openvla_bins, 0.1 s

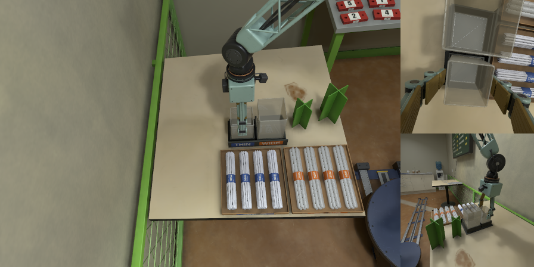R 157 -53 1123, 12 58 81, -3 81 -58, 100. Camera 1070, -13 -49 -86

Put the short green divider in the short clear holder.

127 123 120 128 128 128 145
